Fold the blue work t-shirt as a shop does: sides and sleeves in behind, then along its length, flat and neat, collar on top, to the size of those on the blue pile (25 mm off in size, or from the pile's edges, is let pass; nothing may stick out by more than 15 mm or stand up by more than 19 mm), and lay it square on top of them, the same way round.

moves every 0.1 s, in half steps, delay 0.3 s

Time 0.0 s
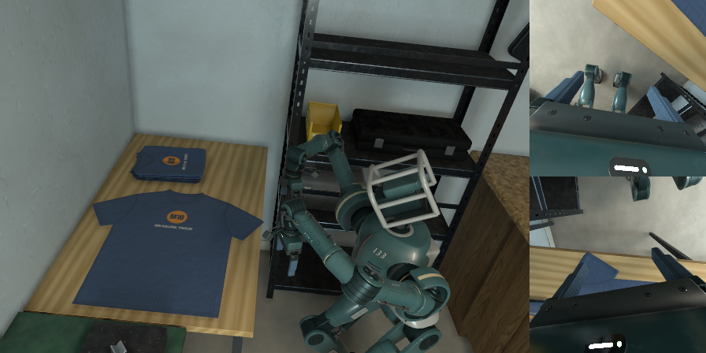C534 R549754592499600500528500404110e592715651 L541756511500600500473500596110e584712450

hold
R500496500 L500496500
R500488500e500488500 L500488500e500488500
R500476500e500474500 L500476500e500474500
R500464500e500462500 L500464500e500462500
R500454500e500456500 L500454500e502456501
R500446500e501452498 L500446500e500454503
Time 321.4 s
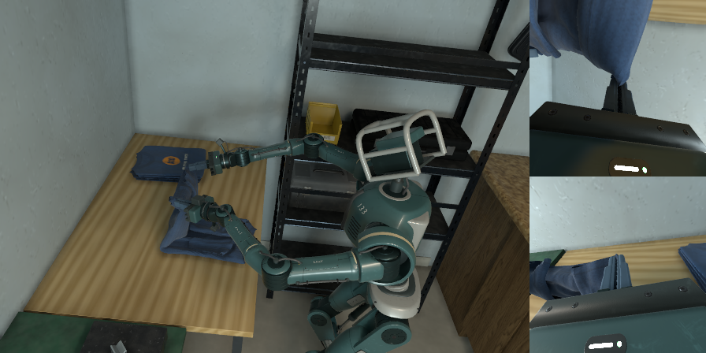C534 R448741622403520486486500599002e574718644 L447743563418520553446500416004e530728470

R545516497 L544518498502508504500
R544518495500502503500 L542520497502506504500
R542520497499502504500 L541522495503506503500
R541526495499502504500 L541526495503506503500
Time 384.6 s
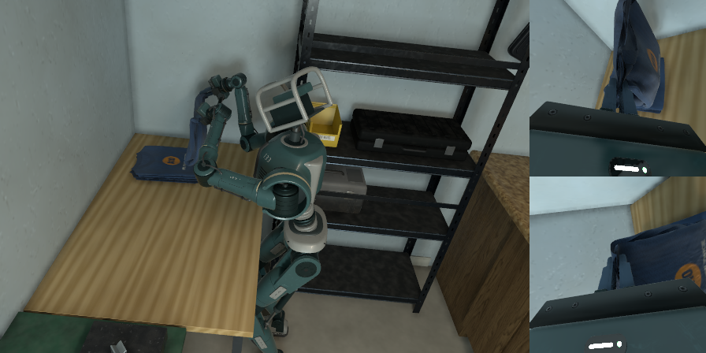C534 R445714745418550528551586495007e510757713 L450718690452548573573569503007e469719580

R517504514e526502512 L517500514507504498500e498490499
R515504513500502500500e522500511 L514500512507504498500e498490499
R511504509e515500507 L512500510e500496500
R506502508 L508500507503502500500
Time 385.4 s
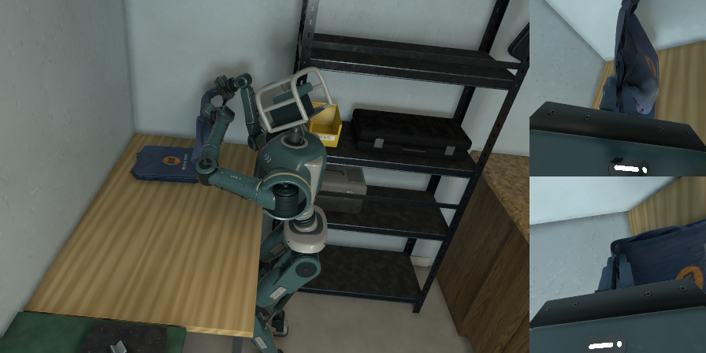C534 R451716750418550529551586494007e517758717 L456719695457544579574567503007e469718581

hold
hold
hold
hold
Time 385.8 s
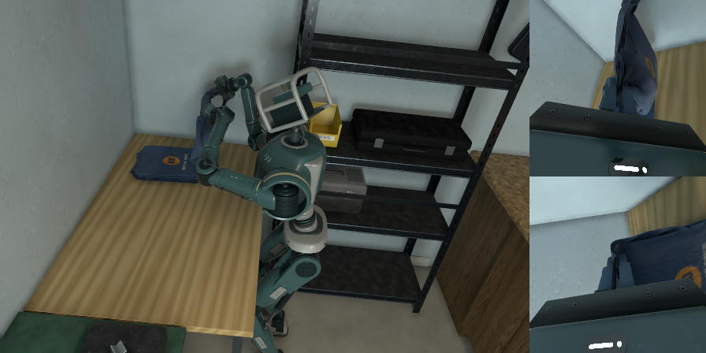C534 R451716750418550529551586494007e518758717 L456719695457543579574567503007e469718581

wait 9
R497500500 L498500499
R493500499
R490502499 L496502499
R487502500 L493504499
R484506500 L490506499
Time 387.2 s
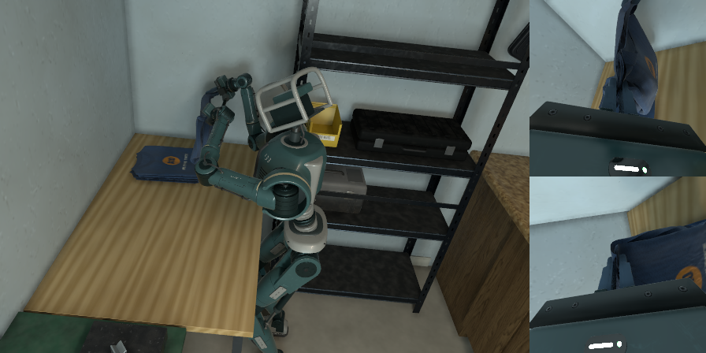C534 R450716750418550528551586494007e517758717 L456719695457543579574567503007e469718581

R482510500 L490510499
R483514498500500497500 L490514499
R484518500 L491518498
R486518501500500497500 L491518498
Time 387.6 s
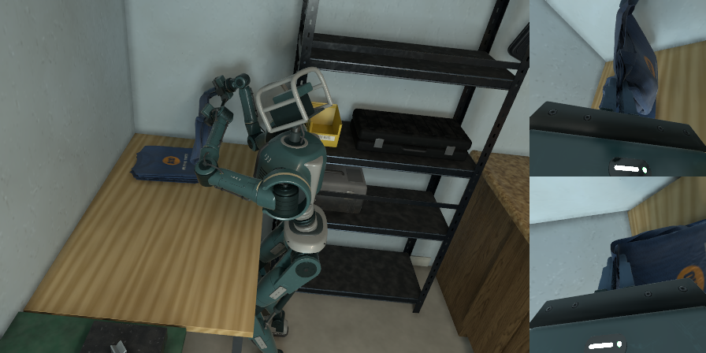C534 R448717750418550528551586494007e517758716 L454720695457543579574567503007e469719580

R484518500 L489518498
R483516498501498498500 L483516498500498500500
R482516500500498500500 L480516499499496502500
R482514500498498499500 L482514500
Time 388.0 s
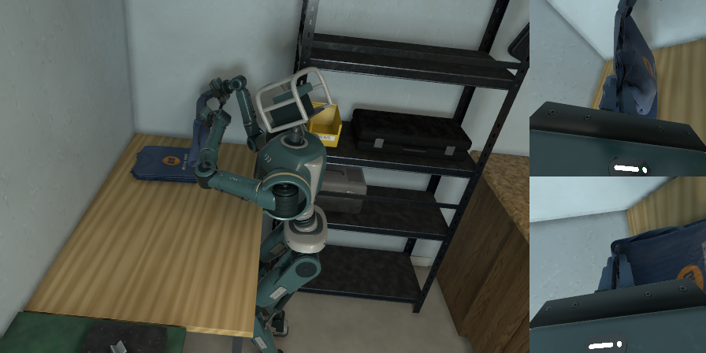C534 R444720750419552528553585494007e517759716 L452723695457543579574567503007e469721580

R480514499498496499500 L483512498499498502500
R480514499 L481512497499498502500
R480514499498498499500 L480514499500496503500
R482514500500498497500 L480514499
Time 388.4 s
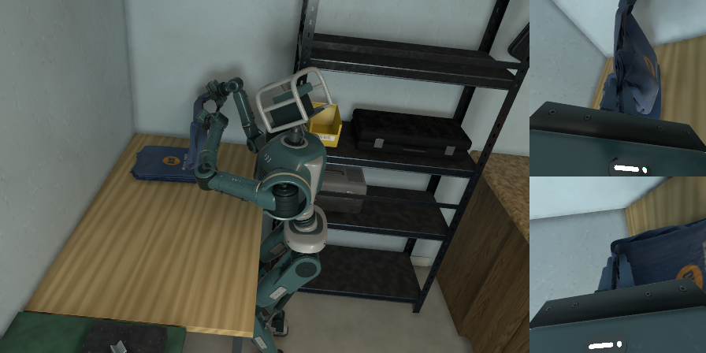C534 R440724750420553526554584494007e516760715 L449727695455544578573568504007e469722579

R482514500e491502492 L483514498
R482514500500498500500 L481514497499498502500
R480514499498496499500 L480516499
R482514500 L482514500
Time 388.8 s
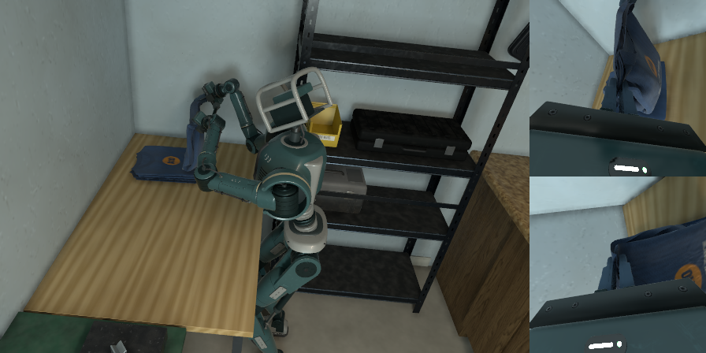C534 R436727749420554525555583495007e515760714 L444730695453544577572569505007e469724579

R483514498500498497500 L483514498500498503500
R483514498500498497500 L481514497
R483514498500498497500 L483514498
R484512500500498497500 L484512500
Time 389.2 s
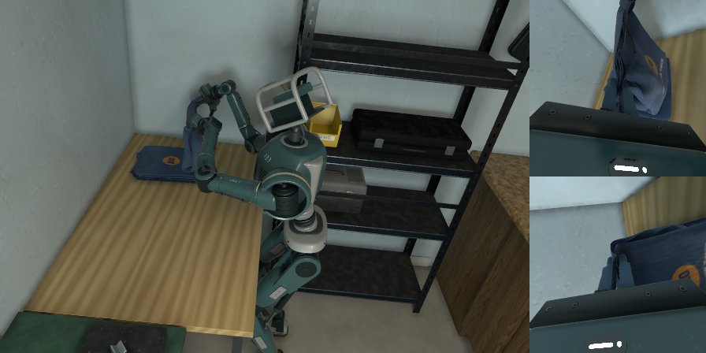C534 R432730749420555523556583496007e514760713 L440733694452544576572569505007e469725579

R487510500 L487510500500498500500
R492506501 L491506498
R494506500500500500500 L496504499
R497502500 L496502499
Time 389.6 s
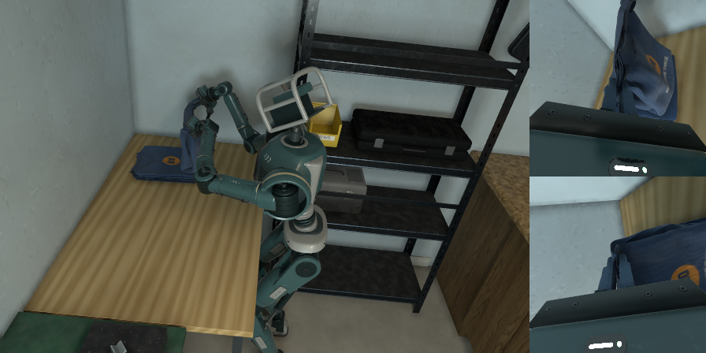C534 R429733749421557521558581497007e513760713 L437736694451543576571570506007e469726579

hold
R500498500500500500500
hold
hold
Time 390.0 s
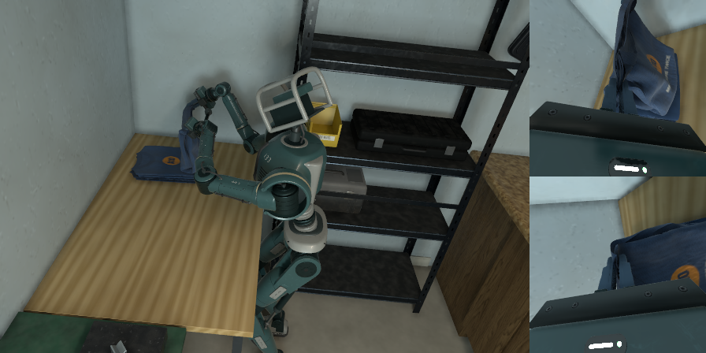C534 R427734749421558521558581497007e512760713 L436737694450544575571570506007e469726579

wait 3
R503496500 L503496500
R507492501 L506492500500502500500
R511488502499502502500 L510486501
R514484502 L513482500500502500500
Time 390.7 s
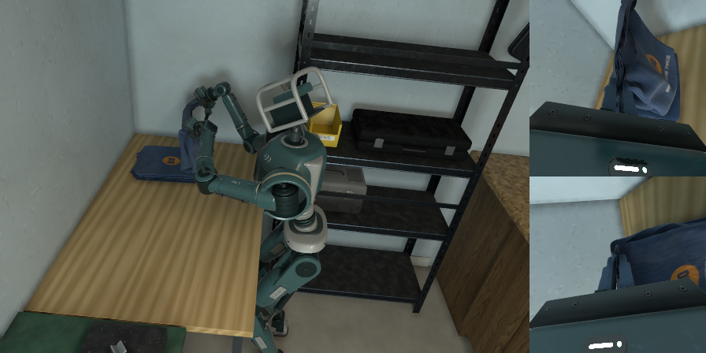C534 R428733749421558521558581497007e512760713 L436737694450544575571570506007e469726579

R517480499497502500500 L518478500501502498500
R521474500497502500500 L521476500503504497500
R523474501497504503500 L523474501503504497500
R524474502497504503500 L526474501503504497500
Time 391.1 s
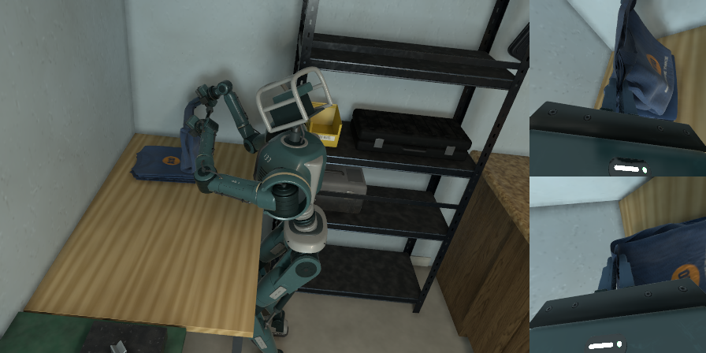C534 R431730749421558521558581495007e513759714 L439733694452544576571570505007e469725579

R527476502497504503500e497496503 L528474501503504497500
R527476502497502503500 L528476501
R527478499496502502500 L530476502503502497500
R528478501495504503500 L531476503503502497500e500488500
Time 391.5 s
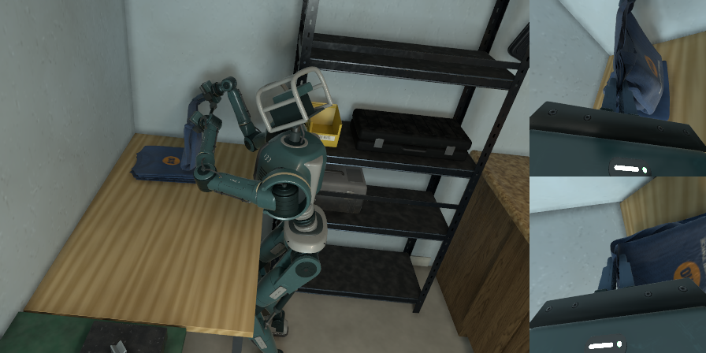C534 R437724749420556522556582491007e513757715 L444727694455544578573568504007e469723579

R527478502496504505500 L533480502503502497500e500488503
R527480502496502505500 L533480502504502495500
R527482502496502505500 L533480502504502495500
R528484501496502505500e515498510 L531482500501502496500
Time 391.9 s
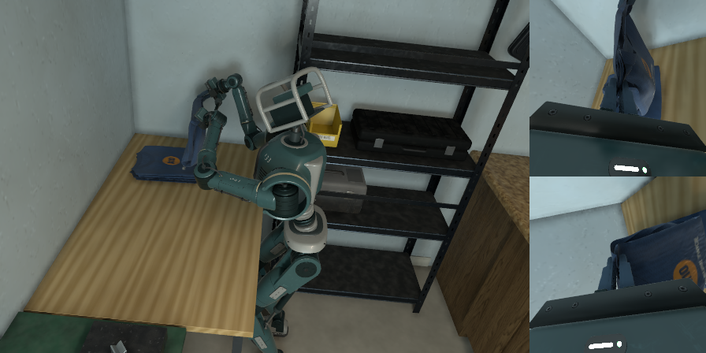C534 R442720750420555522554583488007e514756716 L450723695457544579574567504007e469721579

R527486502496502505500e522498514 L533484502503502497500
R526488501496500505500e521496513 L534488503504502495500
R523494501496500502500e521498510 L537494503504502495500
R520498501497502500500e522500508 L534498503503502497500
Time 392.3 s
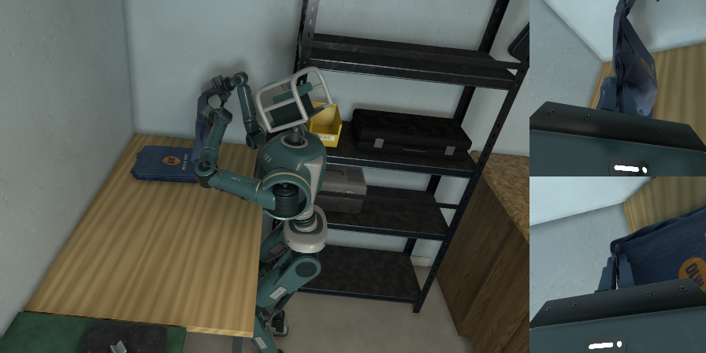C534 R448716750418553521551585484007e516756718 L458719695460543581577564504007e469720580

R517500502497502500500e520500507 L530498502503502497500e500494503
R513498500e518500507 L526498501e498486499
R508498499499500502500e518500507 L518498500e497484497
R504500501e518500507 L514500502501502498500e498486499
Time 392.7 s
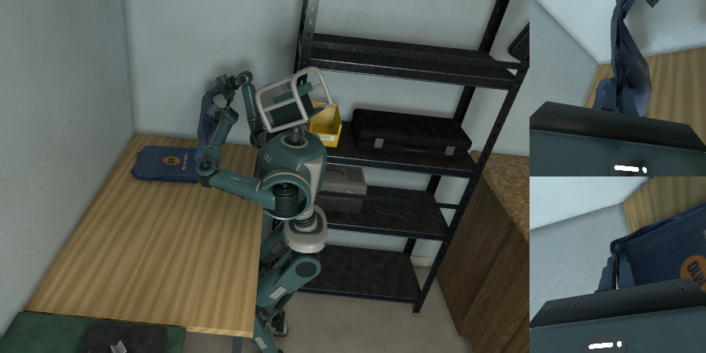C534 R452716750418553520550585482007e521756720 L464719696462543582578562504007e470720582

Re512500505
R502500501
hold
hold
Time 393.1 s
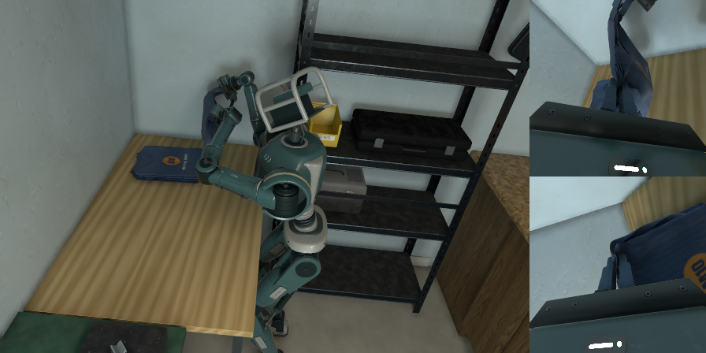C534 R453716750417553520550585482007e524755721 L467719696463543582579562503007e470717581

hold
hold
hold
hold
